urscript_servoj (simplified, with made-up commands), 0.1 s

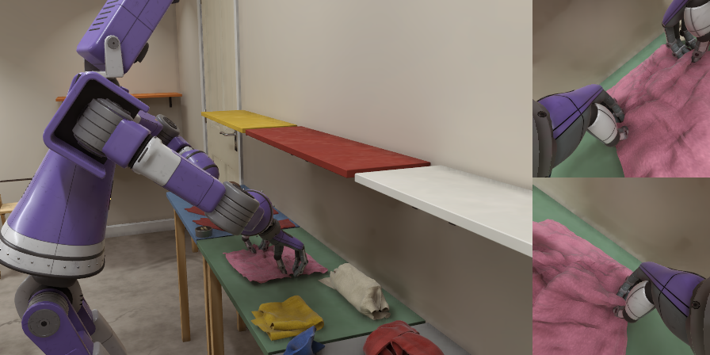R joints 71 12 -89 76 18 -67 83, 519 28 15, 0 0 -100, 100 -3 0, 13, tips 15 34 124, 21 61 125, 4 64 125, -13 57 122. L joints 84 52 -112 98 12 -38 90, 485 226 13, 5 -1 -100, -99 10 -5, 9, tips 16 -37 121, 21 -59 124, 4 -63 124, -13 -62 122. Torso joints 491. Base. Camera 17 -1287 605, 31 93 -22, 95 -32 -2
right: servoj([1.2397, 0.2117, -1.5520, 1.3317, 0.3133, -1.1643, 1.4436])
right: rq_move(219)
right: set_thumb([0.015, 0.034, 0.124])
right: set_index([0.021, 0.061, 0.125])
right: set_middle([0.004, 0.064, 0.125])
right: set_ring([-0.013, 0.057, 0.122])
left: servoj([1.4633, 0.9158, -1.9597, 1.7037, 0.2044, -0.6606, 1.5760])
left: rq_move(231)
left: set_thumb([0.016, -0.037, 0.121])
left: set_index([0.021, -0.059, 0.124])
left: set_middle([0.004, -0.063, 0.124])
left: set_ring([-0.013, -0.062, 0.122])
set_torso([0.491])
set_base([0.000, 0.000, 0.0000])

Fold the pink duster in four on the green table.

right: servoj([1.2390, 0.2099, -1.5529, 1.3242, 0.3149, -1.1610, 1.4418])
right: rq_move(213)
right: set_thumb([0.015, 0.032, 0.124])
right: set_index([0.021, 0.062, 0.125])
left: servoj([1.4524, 0.9098, -1.9592, 1.6916, 0.1954, -0.6548, 1.5817])
left: rq_move(224)
left: set_thumb([0.016, -0.033, 0.123])
left: set_index([0.021, -0.060, 0.125])
left: set_middle([0.004, -0.062, 0.125])
left: set_ring([-0.013, -0.058, 0.122])
